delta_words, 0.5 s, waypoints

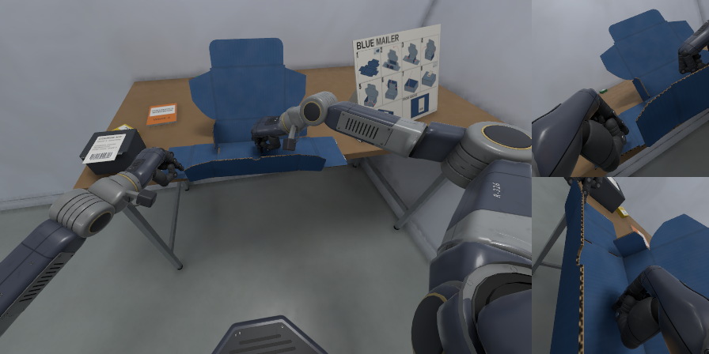R -13 423 503, -12 97 21, -91 -19 37, 0, tips 21 44 81, 17 48 124, 6 44 74, -10 40 66, -22 39 60. L -238 404 401, 33 78 54, -2 58 -82, 0, tips 21 -44 81, 17 -47 124, 6 -43 75, -10 -40 66, -22 -39 60. Base. Head -8 48. Camera 1238, 0 74 67, 100 0 0

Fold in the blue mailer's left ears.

R left 1 down 14 near 1 tipnear 1 tipright 1t500500500i498515503m500500500r500500500l500500500 L right 29 down 3 near 46 tipaway 10 tipleft 8t500499500i500499501m500500500r500500501l501500500 E501500
